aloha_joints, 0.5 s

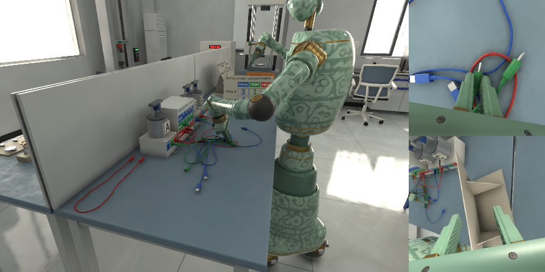R joints -15 68 51 106 -111 121 141, 353 -458 314, 35 55 -75, 26 -83 -49, 50. L joints 44 53 -62 102 116 -102 -107, 351 236 19, -31 -28 -91, -5 96 -28, 11. Torso joints 386. Base. Camera 148 1287 499, 27 -87 -40, -95 -30 1
[0.775, 0.917, -1.080, 1.780, 2.019, -1.777, -1.870, 0.10, -0.259, 1.184, 0.894, 1.857, -1.939, 2.105, 2.461, 0.46, 0.386, 0.000, 0.000, 0.000]

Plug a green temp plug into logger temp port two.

[0.798, 0.933, -1.081, 1.813, 2.047, -1.795, -1.834, 0.00, -0.259, 1.184, 0.895, 1.857, -1.939, 2.105, 2.461, 0.46, 0.386, 0.000, 0.000, 0.000]
